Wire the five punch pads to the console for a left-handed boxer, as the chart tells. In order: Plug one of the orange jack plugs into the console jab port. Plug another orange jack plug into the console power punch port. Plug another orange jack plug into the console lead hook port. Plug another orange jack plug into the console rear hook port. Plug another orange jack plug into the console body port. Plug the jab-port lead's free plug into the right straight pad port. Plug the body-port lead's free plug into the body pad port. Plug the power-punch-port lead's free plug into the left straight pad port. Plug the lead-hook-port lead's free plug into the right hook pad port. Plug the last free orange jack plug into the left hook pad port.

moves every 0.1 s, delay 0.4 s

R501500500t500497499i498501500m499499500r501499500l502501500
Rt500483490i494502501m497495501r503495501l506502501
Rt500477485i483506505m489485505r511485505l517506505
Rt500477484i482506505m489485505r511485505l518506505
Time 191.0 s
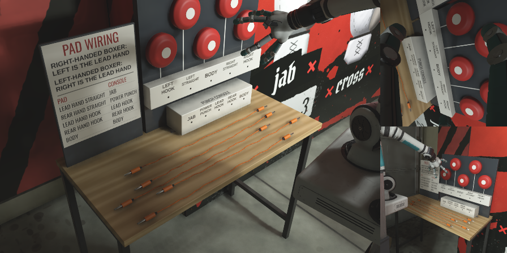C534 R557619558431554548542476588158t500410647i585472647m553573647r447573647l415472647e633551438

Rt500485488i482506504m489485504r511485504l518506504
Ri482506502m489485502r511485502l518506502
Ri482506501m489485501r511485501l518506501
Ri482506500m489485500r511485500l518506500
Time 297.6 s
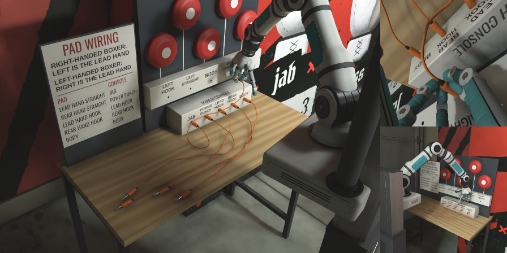C534 R560696635483594528452467581089t500381627i512496647m512512646r487517648l487495648e593576539

hold
Ri507498500m504506499r495507500l493498500
Rr495506499
Ri507498500m504506499l493498500
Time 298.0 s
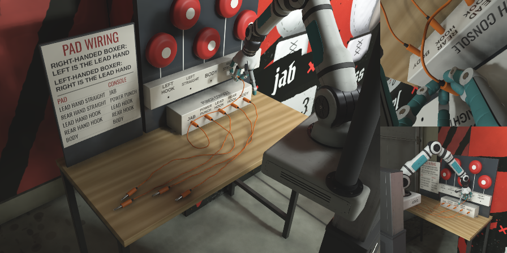C534 R560696635483594529452467581091t500381627i512497647m513514646r488518648l488497646e593575539

Rm505507500r496505500l493498500
Rm503506501r498502500l497499500
Rl500499501
Ri500499500m500502501
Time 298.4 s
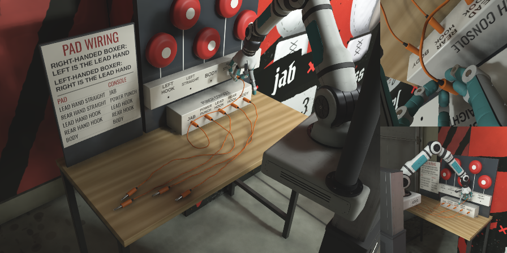C534 R560696635483594529452466581098t500381627i518495646m516519645r484523647l482495646e593576539

hold
hold
hold
R500499499
R500499498
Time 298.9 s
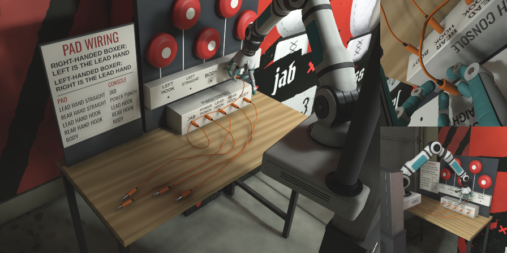C534 R560696635482594529452466581104t500381627i519494647m519524646r482525647l481494647e593575539

hold
R500499498
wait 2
R501499499500497500500
R502500499500495500500
R503500499501493500500
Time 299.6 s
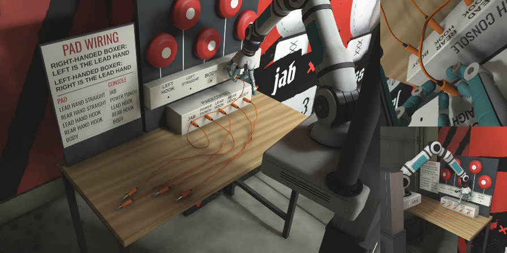C534 R559696635482594529452466581104t500381627i519494647m519524646r482525647l481494647e593575538

R504500498501492500500
R504499498500493500500
R502499499500495500500
R501500499500497500500
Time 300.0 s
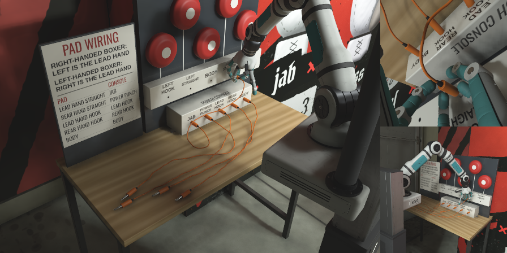C534 R560696635481594528448466578104t500381627i519494647m519524646r482525647l481494647e593575539

hold
hold
hold
Ri493503500m495494501r504494501l507502500
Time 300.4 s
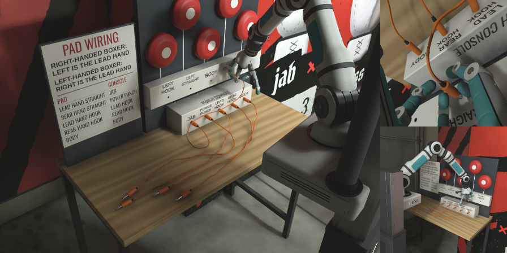C534 R561696635479594526440466573104t500381627i519494647m519524646r482525647l481494647e594576539

hold
Ri493502500m495494501r504494501l507502500
Ri492502499m495494500r505494500l508502499
Ri493502498m495494500r505494500l508502498
Rm495494500r506495500
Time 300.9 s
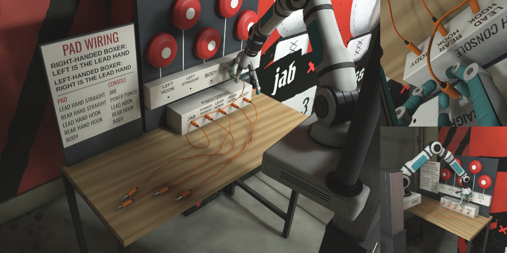C534 R561696634479594526440466573099t500381627i515495647m516521647r484522648l484495647e594576539

Ri493503497m495494500r506495500l509503496
Ri490504496m494495500r508496500l511505495
Rm492495499r509495498l512506494
Ri488505494m491494497l514507491
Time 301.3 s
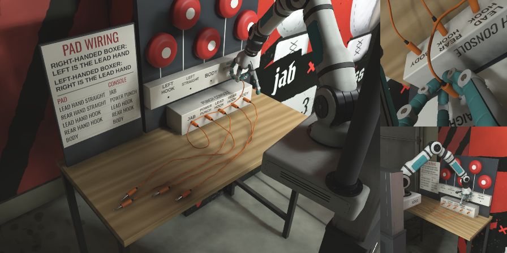C534 R561696635478594526440466573094t500381627i510496647m513517649r485519650l490496647e594576539

Ri485505491
hold
R500499500
R498497502
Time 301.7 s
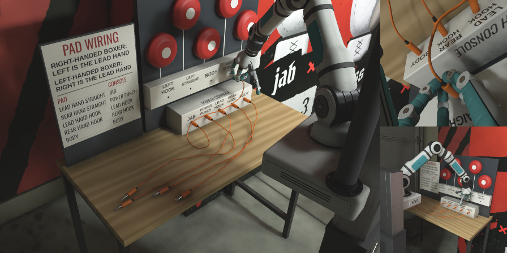C534 R561696634478594526440466573092t500381627i509497648m513515651r486518652l491497648e594576539

R496495505
R494495508i497501497l504502497
R492496510i497502497m492496497r509497497l506503495
R492497509i497503497l507505495
R492496510i495507495m492499498r509500498l510509492
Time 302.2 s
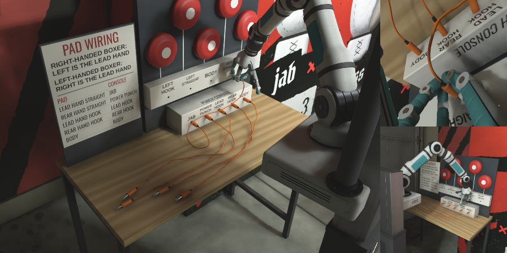C534 R560696635479594526440467573091t500381627i508496648m513514651r485517652l491496648e594576539

R491496511i492512493m492502499r509502499l512514491
R490496512i489516491m492499498r509500498l511516491
R492497509
hold
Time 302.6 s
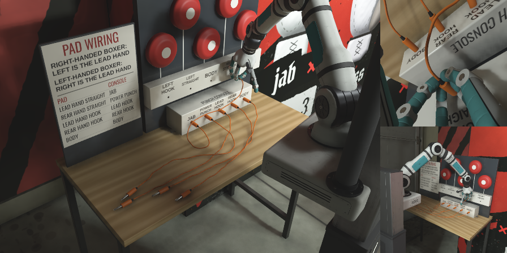C534 R558695637479595525440467573087t500381627i509493647m513510650r485513651l491492647e593578541

R497497502i496505498
R500498499
R502499496
R504499494m492496497r510497497l510510493
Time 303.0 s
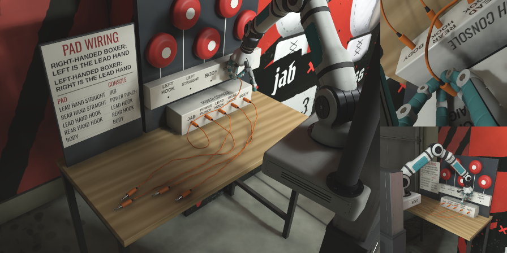C534 R557695639479595525440467573088t500381627i508495647m513512650r485515651l490494647e592579542

R503498495m491495496r510494496l509506494
Ri495501498l508503496
R501498497
hold
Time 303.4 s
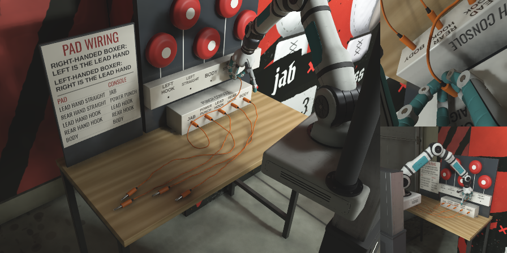C534 R558696638479594526440466573091t500381627i509498647m513514651r485518652l490499647e593578541

Ri507498501m505507501r498503500l493497501
Ri507497501m504507500r496507500l493496501
Ri507496501m503507500l493495501
Ri507497500m504507500r497507499l493497500
Ri506498500m502502500r500502499l494498500
Ri504499499m502503498r500501498l497499499
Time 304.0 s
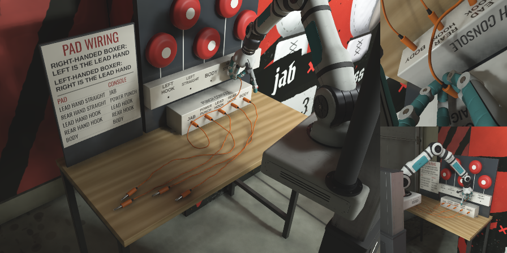C534 R558696637479594526440466573094t500381627i510499647m514516651r484519652l489499647e593577541

Ri502499500m502504499r500500498
Rm502505499r499501498
Rm501502498r500501498
Ri500499500r500500498
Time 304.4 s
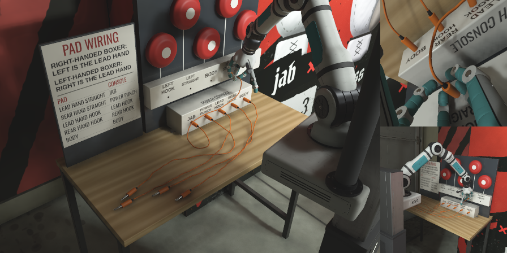C534 R558696637479594526440466573103t500381627i518495647m517522651r482525651l481495647e593577540

Rm499499498l500499500
hold
Rm500500499r500500499
R501497498m500500499
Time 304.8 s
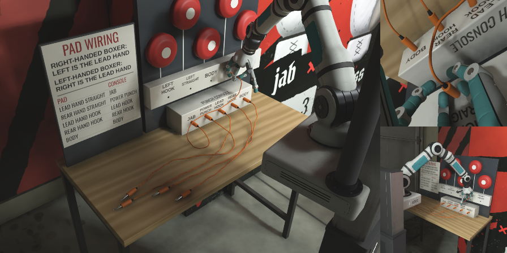C534 R558696637479594526440466573104t500381627i519494647m518525648r482525647l481494647e593577541

R503488494
R503479487500498500500
R495481470500493499500
R485490452501487498500
R478498441501484497500
R476502438501483496500
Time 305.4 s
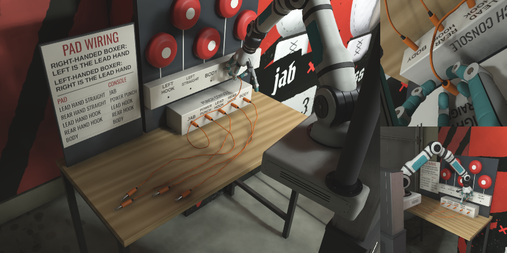C534 R559691635478594526439466572104t500381627i519494647m518524647r482525647l481494647e594574537

R475503438501482496500
R476503438501482497500
R476504437500482497500
R476506437500482497500
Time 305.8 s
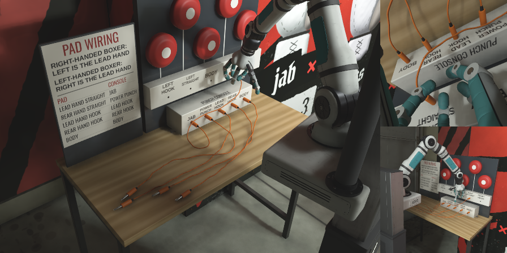C534 R549690608477595522421468553104t500381627i519494647m518524647r482525647l481494647e593564524

R476508438501482497500
R477509439500481498500
R477511439500481498500
R477512440500482499500
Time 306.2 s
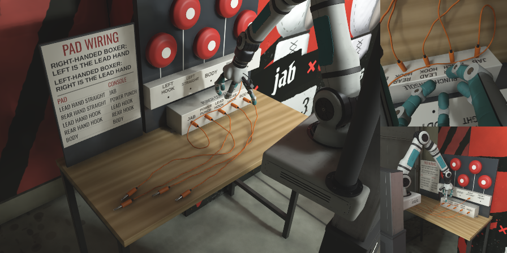C534 R540692583476595518410472532104t500381627i519494647m518524647r482525647l481494647e590558511

R477514440500482499500
R477515440500482499500
R477517440500482499500
R477518441500482500500
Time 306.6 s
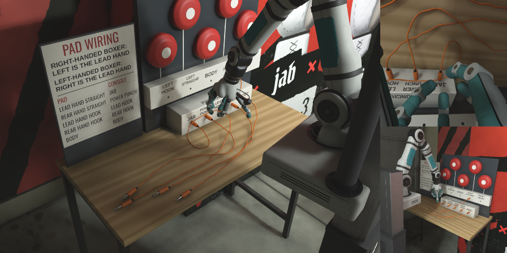C534 R528698553475596512403475502104t500381627i519494647m518524647r482525647l481494647e587556503

R477518441500481500500
R477519441500481500500
R477520441500482500500
R477520442500482500500
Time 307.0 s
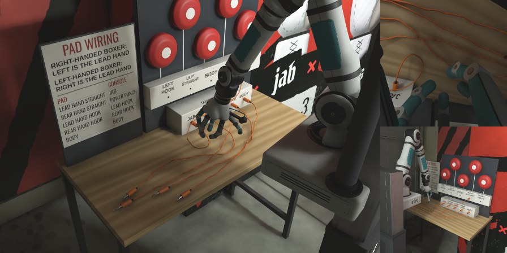C534 R519705530475596507405477479104t500381627i519494647m518524647r482525647l481494647e580557497

R478518445500483500500
R479516451499484500500
R483512462499488501500
R489507475499492501500
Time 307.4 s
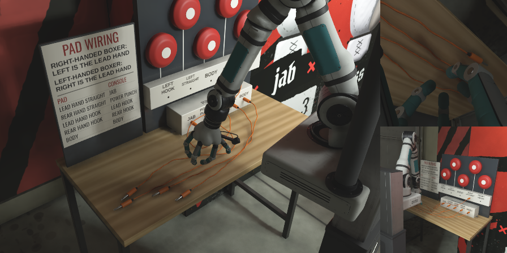C534 R510714503475597501415478453104t500381627i519494647m518524647r482525647l481494647e567561491

R494502488
hold
hold
hold
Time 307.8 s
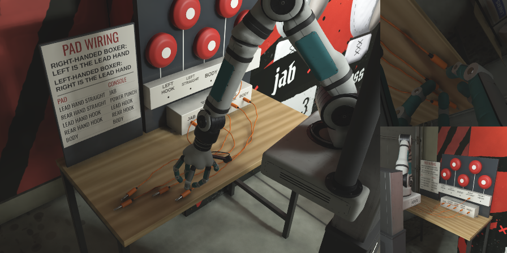C534 R503721486475597497425479437104t500381627i519494647m518524647r482525647l481494647e558566484

R501499499
hold
R502501502500499499500
R503505507500498496500
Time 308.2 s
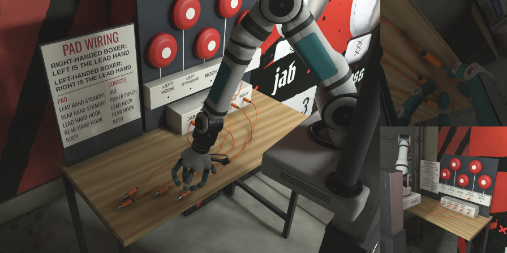C534 R502721485475597496425478437104t500381627i519494647m518524647r482525647l481494647e558566484

R503509510501497494500
R504510512501497494500
R506517517501496491500
R508525523502494486500
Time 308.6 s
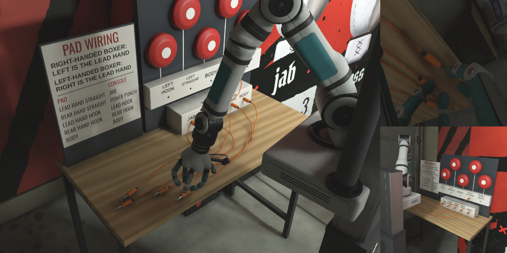C534 R503722487479598496426481435104t500381627i519494647m518524647r482525647l481494647e557567484

R506526519502495489500
R503521509501497495500
R502511502
R502503500
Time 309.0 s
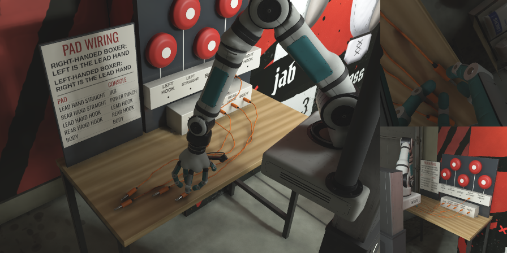C534 R505732495495600497429494430104t500381627i519494647m518524647r482525647l481494647e549574489

hold
hold
hold
hold
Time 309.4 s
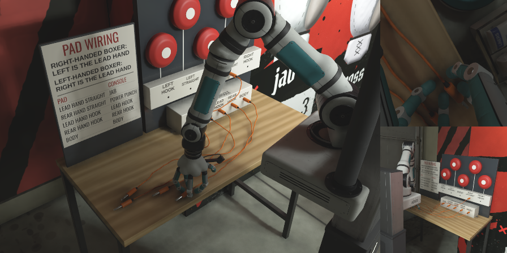C534 R505736496497600497430496429104t500381627i519494647m518524647r482525647l481494647e545579491

hold
R501499501
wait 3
Ri493503500m495494501r504494501l507502500
hold
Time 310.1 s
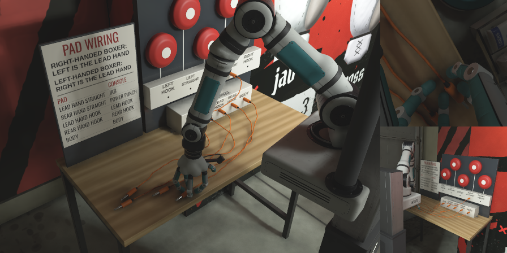C534 R505736496497600497430496429104t500381627i519494647m518524647r482525647l481494647e545579491

Rm495494501r504494501l507502500
Rm495493499r505493499
Rm494491498r507492498
R502499500m492491497r508492498l501501500
Rm490491495r510493497
Rm487493494r513493495
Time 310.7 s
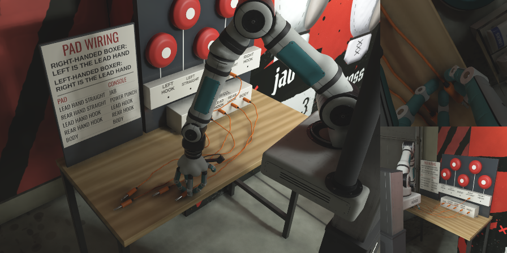C534 R505736496497600497430496429096t500381627i513496647m514519648r485520648l487495647e545579491

Rm486497494r515496493
Rm487502495r514501495
hold
hold
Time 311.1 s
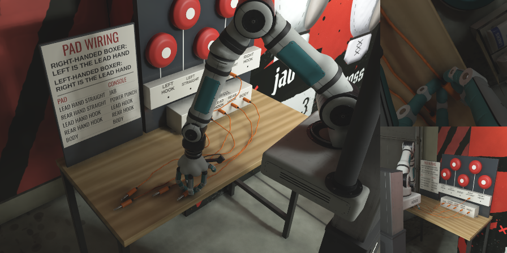C534 R505736496497600497430496429087t500381627i512497647m513512647r487513648l488496647e545579491

hold
hold
hold
R501498500
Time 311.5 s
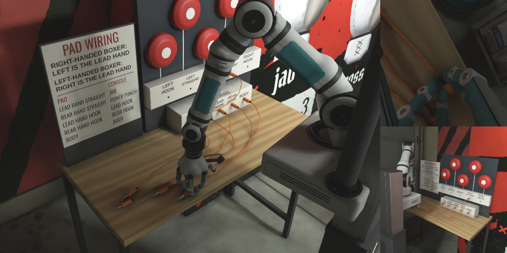C534 R506736496497600497430496429089t500381627i512497647m514514647r487514647l488496647e545579491

R501496500
R501490500
R502484500
R503480501
R502479501
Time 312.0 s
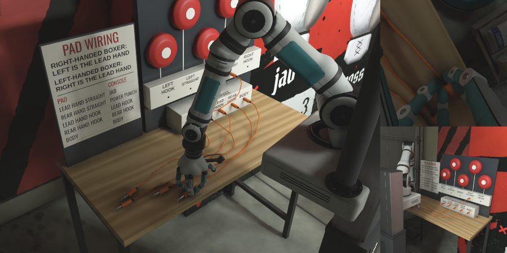C534 R505736496497600497430496429089t500381627i512497647m514514647r488515648l488496647e545578491

R501485500
hold
R501499500
hold
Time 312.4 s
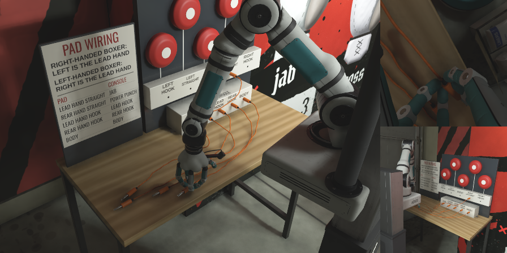C534 R506729496497600497430496429089t500381627i512497647m514514647r487515648l488496647e551573490

R502498502500501500500
R505494509500505501500
R508488519500510503500
R513480532501515505500
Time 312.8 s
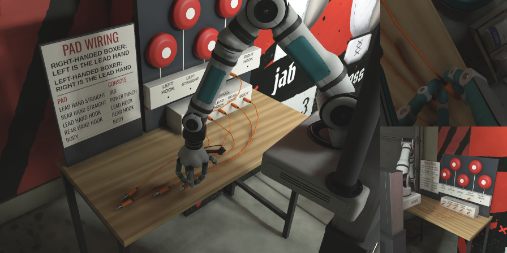C534 R506727496497600497430496429089t500381627i512497647m514514647r487515648l488496647e551572490

R516474543501520506500
R519472549501524506500
R519472552501525506500
R519472553501526506500
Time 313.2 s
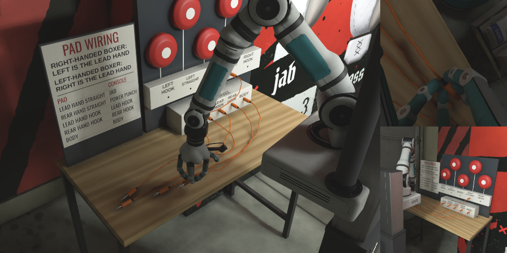C534 R508722505493600499421493439089t500381627i512497647m514514647r488515648l488496647e557568493

R520473554501526506500
R521475555501526506500
R521476556501526506500
R520478556501527506500
